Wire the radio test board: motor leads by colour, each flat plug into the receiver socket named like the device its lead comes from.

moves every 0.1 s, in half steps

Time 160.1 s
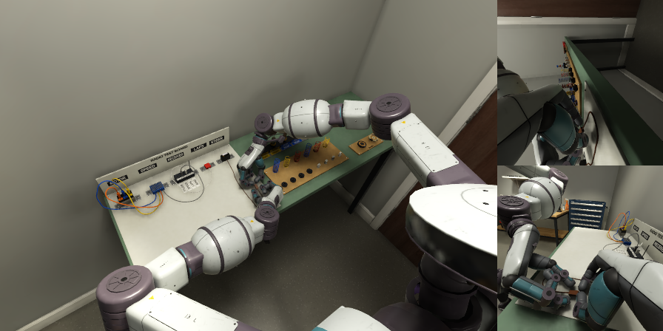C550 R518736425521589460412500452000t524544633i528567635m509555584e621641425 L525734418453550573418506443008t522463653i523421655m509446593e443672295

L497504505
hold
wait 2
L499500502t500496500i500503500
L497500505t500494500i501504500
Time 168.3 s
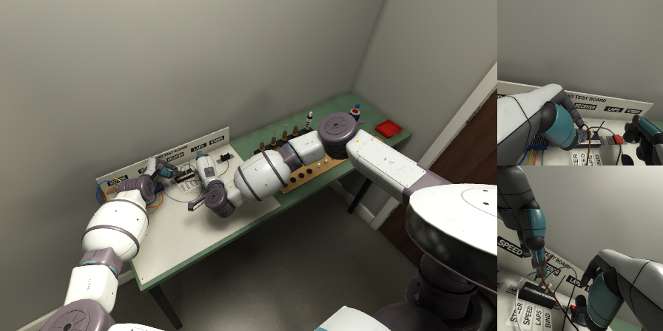C550 R465723435480572566480431569009t524537633i526579635m508554593e580651411 L439723430558568544564496423000t522454653i524428654m509444578e431658274

hold
hold
R510498520500486500500
R519496540501472502500
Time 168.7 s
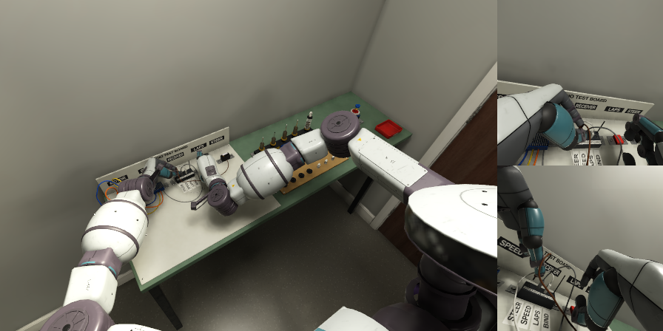C550 R466723438476572565475430567009t524537633i526579635m508554593e582650413 L439723430558568545564496423000t522454653i524428654m509444578e431658274

R523494548501468502500e572466536
R522496542500466500500e569464531
R519494538500466500500e570468529
R518496536498466501500e567474525
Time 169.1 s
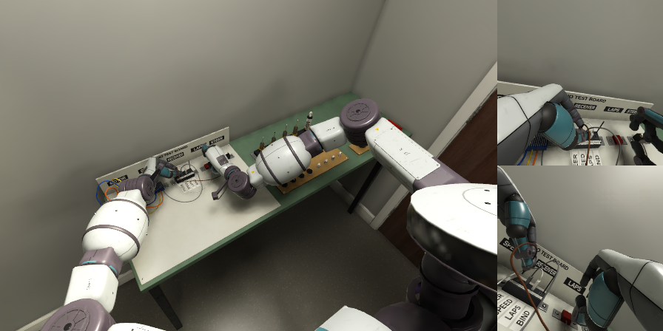C550 R470722446461572558460430559009t524537633i526579635m508554593e597644420 L439723430558568544564496423000t522454653i524428654m509444578e431658274

R518496536498466501500e566476521
R519496538500466500500e563480518
R519494540499466502500e562484516
R519498540498468501500
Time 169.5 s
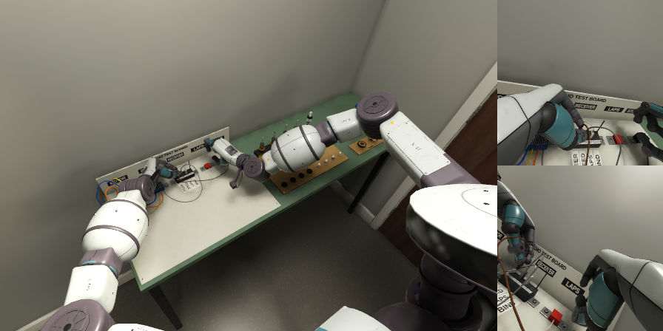C550 R473721454448572547447430548009t524537633i526579635m508554593e610639424 L439723430558568544564496423000t522454653i524428654m509444578e431658274

R520496542498470501500
R519494540500472500500
R514496527500482500500e532502504
R506498513498492501500e513500501
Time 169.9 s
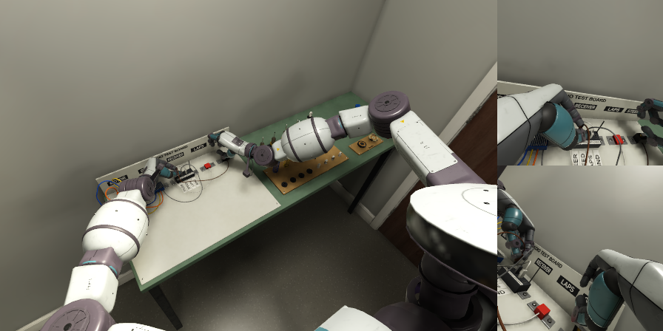C550 R476720460442572538439431539009t524537633i526579635m508554593e620639425 L440723430558568544564496423000t522454653i524428654m509444578e431658274

Re504502501
Le499496502
hold
R501498502
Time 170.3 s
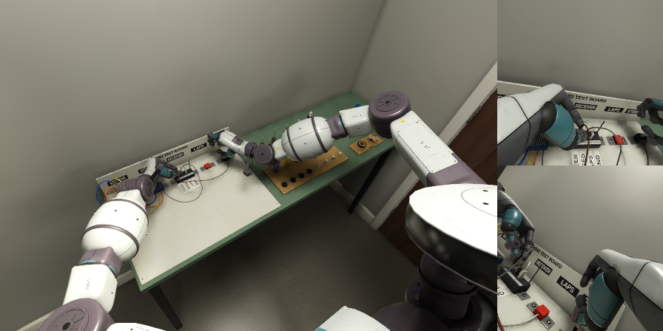C550 R476720461442572537439431539009t524537633i526579635m508554593e621639425 L439723430558568545564496423000t522454653i524428654m509444578e431657274

hold
hold
L499500502
L497510505498500501500
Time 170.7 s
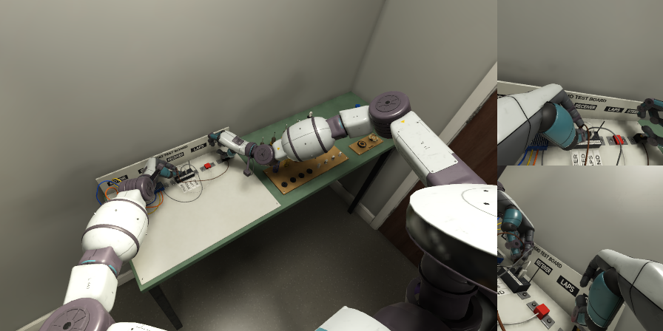C550 R476720461442572537439431539009t524537633i526579635m508554593e621639425 L439723430558568544564496423000t522454653i524428654m509444578e431657274

L496518507496500501500
L498518507
L499514502
L499512498
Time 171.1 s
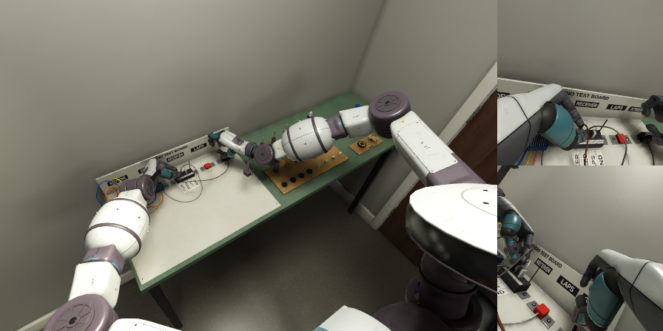C550 R476720461442572537439431539009t524537633i526579635m508554593e621639425 L439727431558569543564495423000t522454653i524428654m509444578e432659276

L499510498
L500508500
L500510500
hold
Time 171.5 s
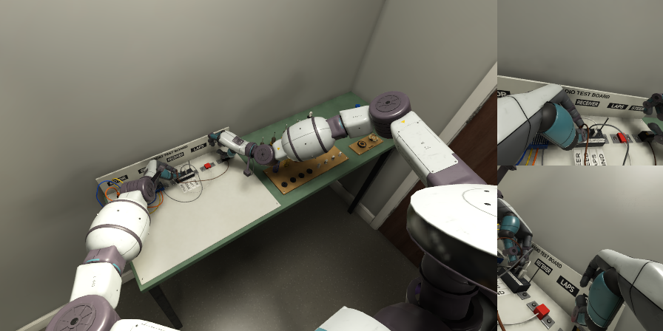C550 R476720461442572537439431539009t524537633i526579635m508554593e621639425 L439728431558569544564495423000t523454653i524429654m509444578e432660276

hold
L500506500
hold
Lt501484495i503517494m500500501
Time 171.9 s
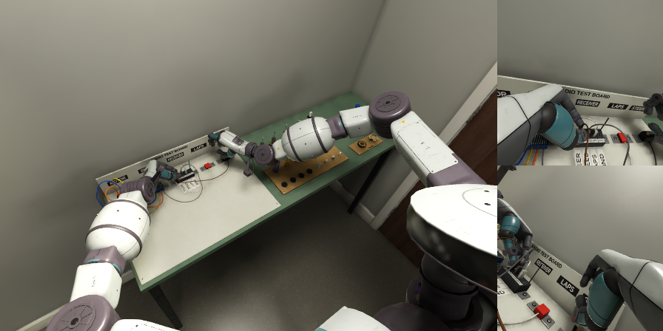C550 R476720461442572537439431539009t524537633i526579635m508554593e621639425 L439728431558569544564495423000t523454653i524429654m509444578e432660276

Lt502472488i505528487m500500502
Lt503463483i507536481m500500501
L500512500
L500516500i506536481m500500499
